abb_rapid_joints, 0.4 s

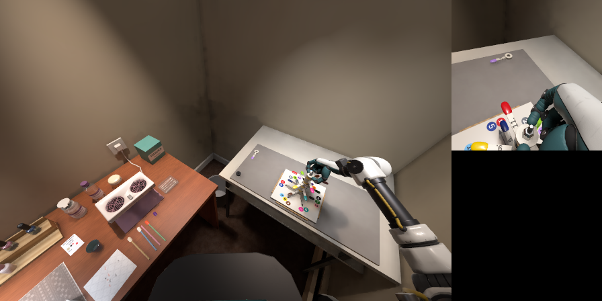R joints 5 53 99 74 -63 9, 460 -392 945, -7 41 -91, 100 8 -4, 13, tips 17 27 106, 18 66 108, 6 44 64, -10 41 58, -22 41 52. Torso joints 411. Base. Camera 76 -8 1516, 70 -1 -71, -2 -100 0
MoveAbsJ [4.6,53.4,99.3,73.7,-62.9,8.8], vmax, fine, tool0;
g_MoveTo 12.8;
Set_thumb [17.4,27.3,106.4];
Set_index [17.6,65.9,108.0];
Set_middle [6.4,44.4,64.3];
Set_ring [-10.4,41.5,57.7];
Set_little [-21.6,40.8,52.5];
Set_torso [411.4];
Set_base [0.0,0.0,0.0];

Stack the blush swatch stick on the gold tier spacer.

MoveAbsJ [4.7,52.9,99.1,73.3,-63.0,8.5], vmax, fine, tool0;
g_MoveTo 21.8;
Set_thumb [16.8,20.4,107.5];
Set_index [17.1,72.3,107.1];
Set_middle [6.4,43.9,66.3];
Set_ring [-10.5,41.6,59.1];
Set_little [-21.4,40.3,53.4];
Set_base [-0.2,0.1,0.0];
